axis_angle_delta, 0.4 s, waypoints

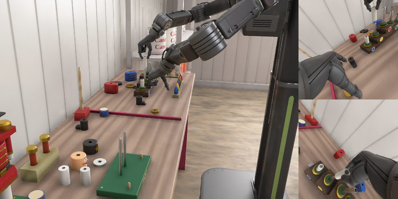R 564 -134 189, -3 -1 -100, 98 18 -3, 8, tips 13 23 104, 13 52 105, 6 37 56, -8 35 50, -18 34 45. L 454 100 103, -6 -27 -96, -99 17 2, 61, tips 13 10 103, 12 -89 104, 5 -36 62, -8 -34 56, -18 -33 50. Base. Camera 249 1355 507, 18 -92 -34, -98 -19 1

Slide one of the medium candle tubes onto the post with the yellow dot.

right position: 0.0 0.0 -0.4; gripper: 0.0; thumb: 0.1 0.7 -0.2; index: 0.1 -0.7 -0.2; middle: 0.0 0.0 0.0; ring: 0.0 0.1 -0.1; little: 0.0 0.0 0.0
left position: 0.0 -0.1 0.0; rotation: 0.50 -0.13 0.86 0.6; gripper: 6.0; thumb: 0.0 0.0 0.0; index: 0.0 0.0 0.0; middle: 0.0 0.0 0.0; ring: 0.0 0.1 -0.1; little: 0.0 -0.1 -0.1
base: 0.0 -0.1 0.0
